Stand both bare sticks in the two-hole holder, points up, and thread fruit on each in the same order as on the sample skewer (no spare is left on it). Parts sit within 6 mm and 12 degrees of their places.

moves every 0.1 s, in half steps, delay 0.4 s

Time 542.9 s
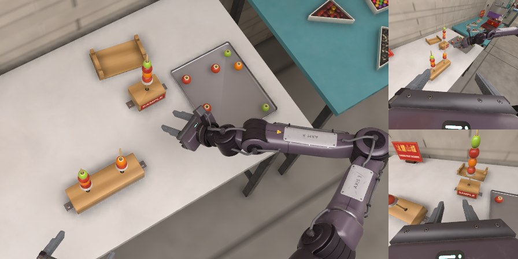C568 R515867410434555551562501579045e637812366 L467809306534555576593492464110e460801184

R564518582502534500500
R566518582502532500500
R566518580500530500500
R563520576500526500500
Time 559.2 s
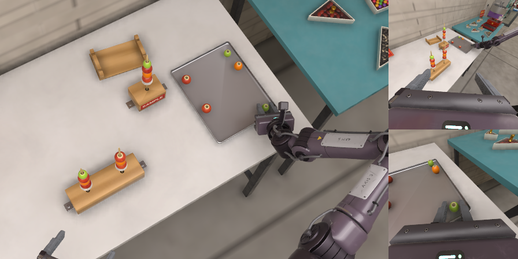C568 R588892432488558580599500516029e646790360 L467809306534555576593492464110e460801184

R502498498500500500497
hold
hold
hold
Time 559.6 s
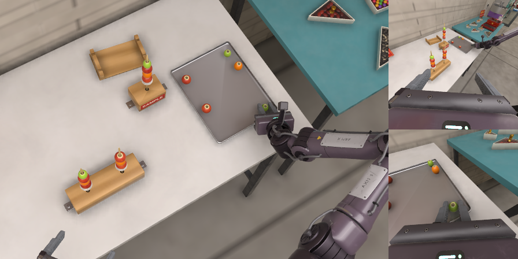C568 R588892432488559580599500515023e646790360 L467809306534555576593492464110e460801184

R500478498
R500458498
R500448498
R494444499
R480450503
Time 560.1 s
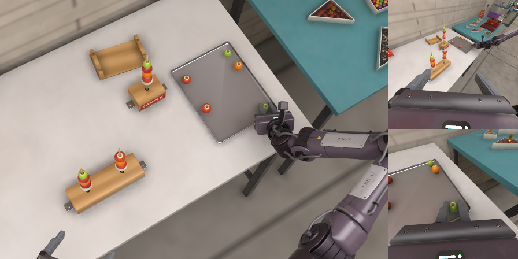C568 R588889432488559580599500515022e646789359 L467809306534555576593492464110e460801184

R462460505
R442468506500498500500
R428472506502496500500
R419474501500490500500
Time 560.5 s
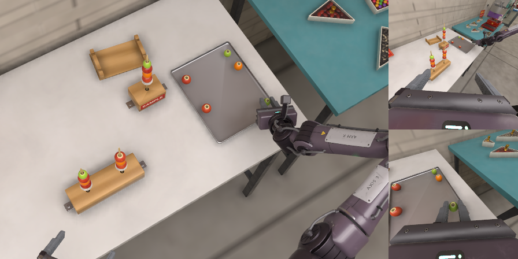C568 R585878433488559580599500515022e648783356 L467809306534555576593492464110e460801184

R417474495500482500500
R412474490500476500500
R409474482500470500500
R408470476500468502500
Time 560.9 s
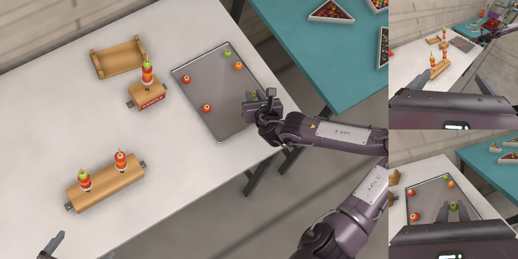C568 R571873434485559580598500519022e646790359 L467809306534555576593492464110e460801185

R413468472500468502500
R416468463500466500500
R420466459502464500500
R423464454500462500500
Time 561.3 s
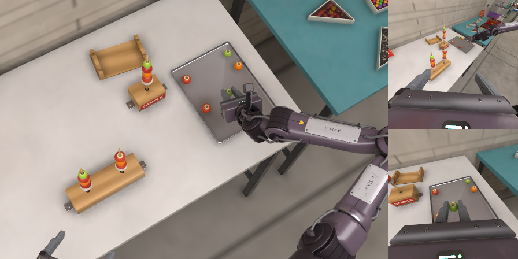C568 R550868431468559575592500539022e644797362 L467809306534555576593492464110e460801184

R426460450500462500500
R432460445500462502500
R435458442500462502500
R441456440500462500500
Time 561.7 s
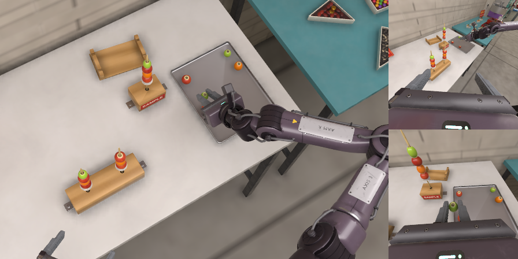C568 R532861423449559563578499563022e641801364 L467809306534555576593492464110e460801184

R442454433500462500500
R444452429500462500500e472520514
R447450425500464500500e470516516
R451444420500464500500
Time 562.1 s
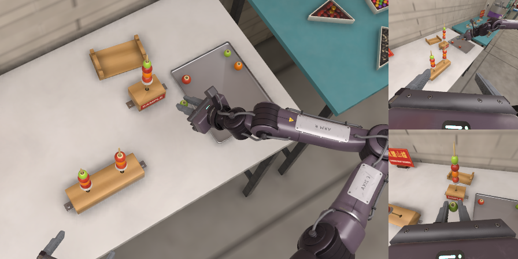C568 R517852410433558546556499583022e639805366 L467809306534555576593492464110e460801184

R452442416500464500500
R456444419500468500500
R463448424498476500500
R468452432498486500500
